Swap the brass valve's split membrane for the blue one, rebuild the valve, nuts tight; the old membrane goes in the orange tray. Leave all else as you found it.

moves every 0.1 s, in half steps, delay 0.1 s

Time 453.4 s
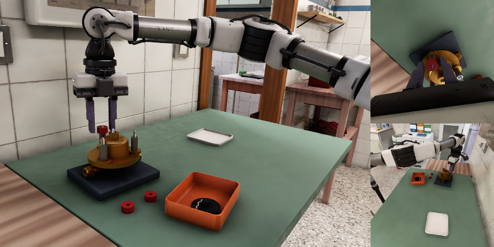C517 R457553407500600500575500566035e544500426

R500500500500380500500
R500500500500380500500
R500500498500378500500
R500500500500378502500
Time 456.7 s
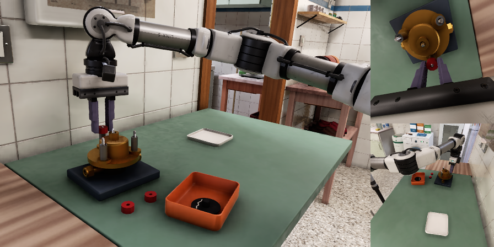C517 R457553407500600500411500454023e544506428

R500500500500620498500
R500500500500620498500e500498498
R498500500500622498500
R498500500500616498500
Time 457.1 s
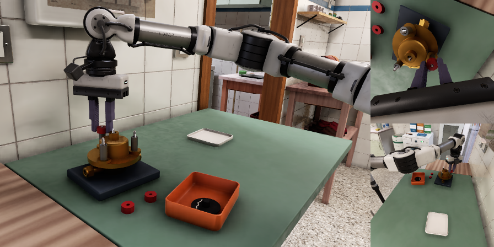C517 R457553407500600500406500535023e544505427

R498500500500594500500
R498500500500564500500
R498500500500536500500
hold
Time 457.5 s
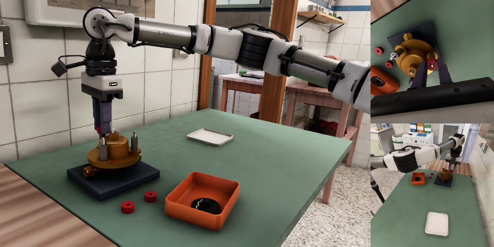C517 R457553406500600500440500580023e544504427

hold
hold
R498500502500502502513
hold
hold
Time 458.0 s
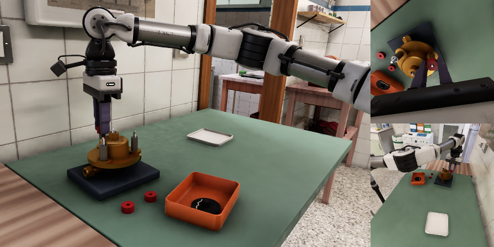C517 R457553406500600500442500581023e544504427

hold
hold
hold
R500488500500494500500
R500462500500486500500
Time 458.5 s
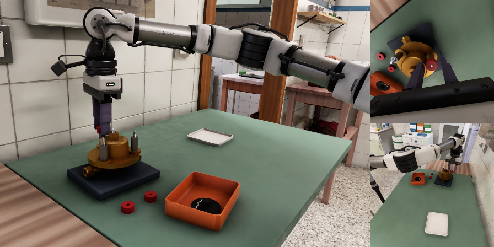C517 R457553407500600500443500582036e544504427

R509446483500474500500
R527450451500466500500
R542472426500460500500
R549494413500458498500
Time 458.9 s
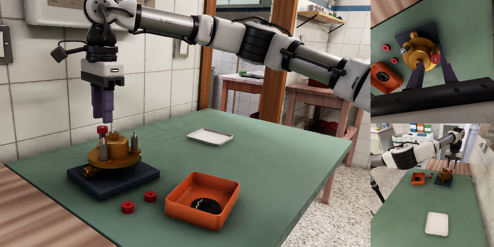C517 R460544401499600500428500570036e546499427

R551516411500456498500
R551530409500456500500
R549544415498458500500
R545556420498458498500
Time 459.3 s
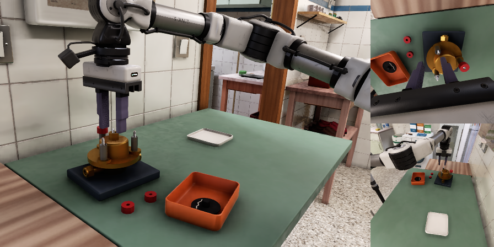C517 R470547383499600501411499545036e547501429

R538570432498458498500
R533582442500458500500
R524582459500458500500
R516574475498458500500
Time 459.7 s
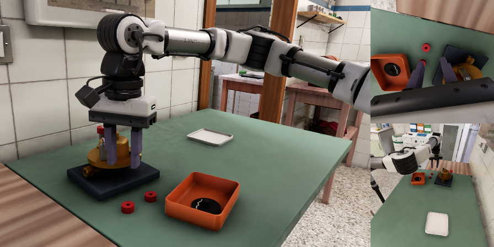C517 R477562370500600501401500517036e545508429

R505552490498468500500
R502528498500482500500
hold
R500500500500500500500
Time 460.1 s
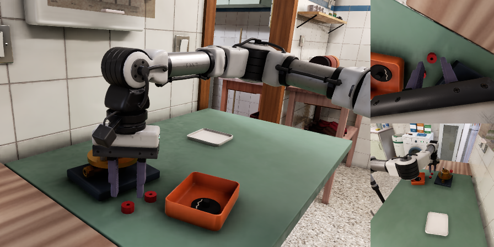C517 R478571368500600500400500498036e544512429

hold
hold
hold
R500516500500502500500
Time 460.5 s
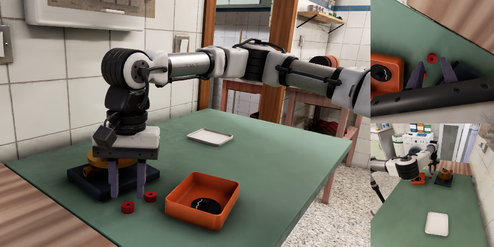C517 R478571368500600500400500498036e544512429

R500532500500504500500
R500536500
R500528500500502500464
R502518498
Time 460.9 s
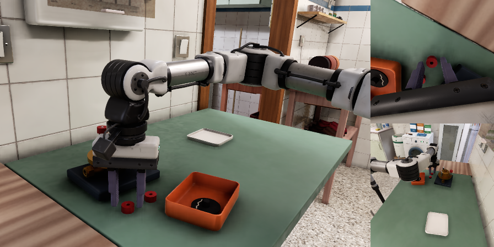C517 R478577368500600500400500500036e544515429

R500510500
R500504500
hold
hold
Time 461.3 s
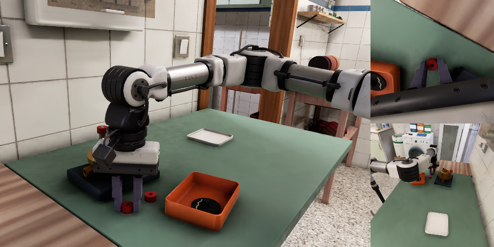C517 R478578368500600500400500500023e544516429

hold
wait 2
R500474500500490500500
R498448502500480500500
R491428510500468500500
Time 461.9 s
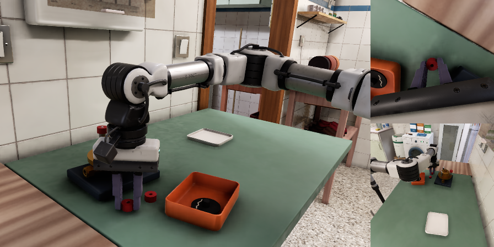C517 R478573368500600500400500494023e544513429

R485426517500462500500
R476428529500460500500
R470434536500458500500
R463438542500458500500
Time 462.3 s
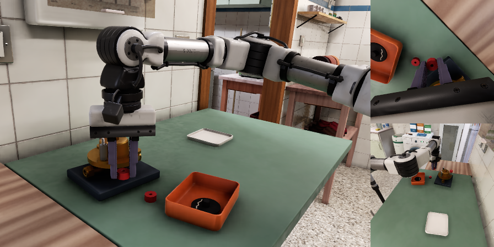C517 R474559373500600500406500467023e545508429

R461444546500458500500
R459448550500458502500
R459456552500458502500
R461472544502458500500
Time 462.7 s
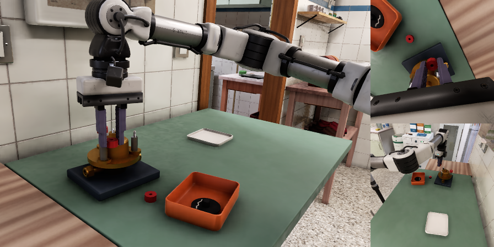C517 R466548383500600499419499441023e544504427

R470492534502462500500
R483502519502474500500
hold
hold
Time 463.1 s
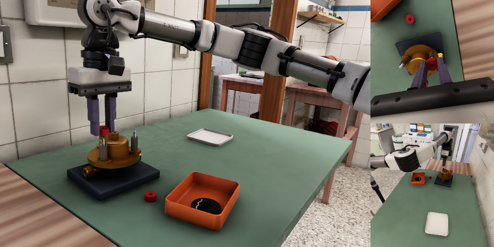C517 R462547387500600500432500427023e542504425

hold
hold
R500508502
R498514502
R498522502
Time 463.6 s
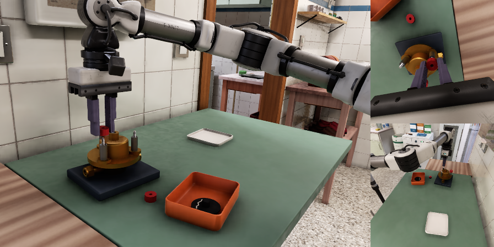C517 R462548387500600500432501427023e542505426

R498522500
R500520500
R500516500
hold
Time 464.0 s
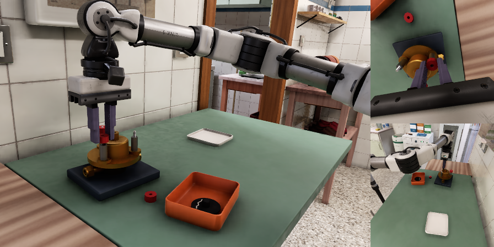C517 R462552388500600500432500427023e542507426

R500506500
hold
hold
R500506500500536500500
R500506500500576500500
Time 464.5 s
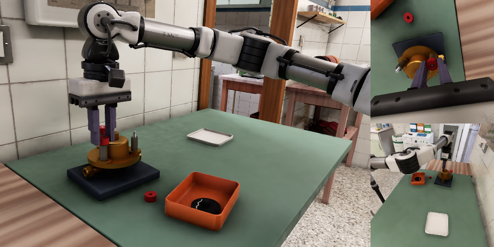C517 R462552388500600500427500432023e542507426

R500506500500604500500
R500506500500614500500e502500502
R500506500500620500500
R498506500500622500500
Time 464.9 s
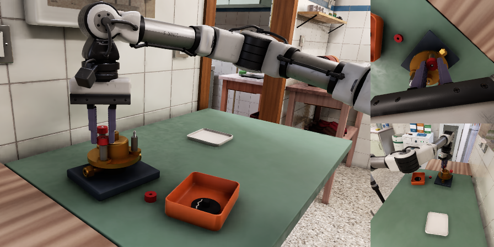C517 R462552388500600500400500501023e543506426

R498506500500622500500
R498506500500622500500
R498506502500622500500
R498506502500622500500
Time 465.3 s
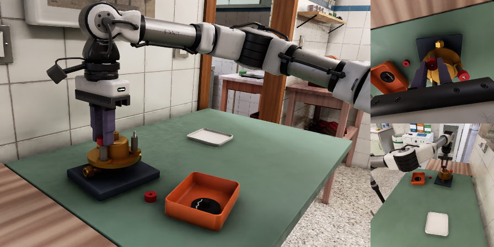C517 R462553387500600500433500575023e543503426

R498506502500622500500
R498506502500622500500
R498506502500622498500
R498506502500622498500
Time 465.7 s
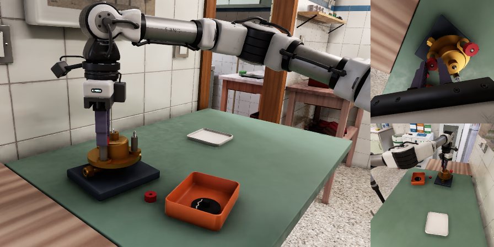C517 R462553387500600500510500599023e544500426

R498506502500624500500
R498506502500624500500
R498506502500622498500
R498506504500622500500
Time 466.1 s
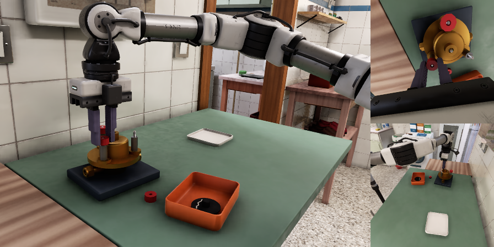C517 R462553387500600500581500559023e544496425

R498506504500622500500
R498506504500622498500
R498506504500622500500
R498506504500618500500
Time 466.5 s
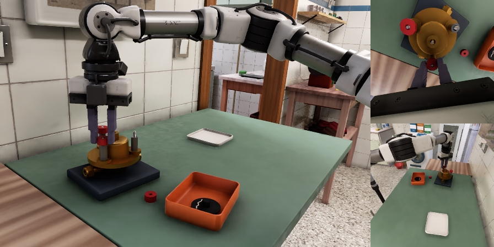C517 R462553387500600500598500480023e545492423

R500506504500596500500
R500506504500566500512
R500506504500534498500
R500506504500514500500
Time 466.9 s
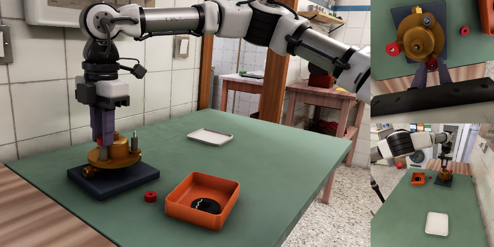C517 R462553387500600500577500436023e545489422

hold
hold
hold
R500498500500492500500
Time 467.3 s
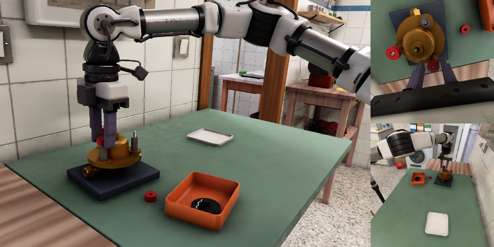C517 R462553388500600500576500435035e546489422

R500498500500454500500
R500500500500412500500
R500500500500386500500
R500500500500380500500
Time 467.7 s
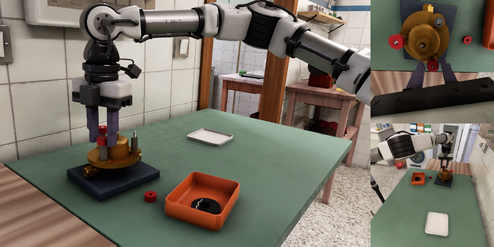C517 R462553388500600500598500479035e545492423

R498500500500380500500
R500500500500380500500
R500500498500380500500
R500500500500380500500
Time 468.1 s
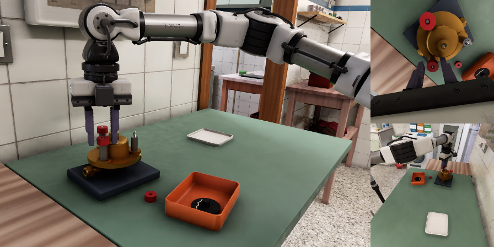C517 R462553388500600500581500559035e544496425

R500500498500378500500
R500500500500378502500
R500500500500380502500
R500500500500380500500
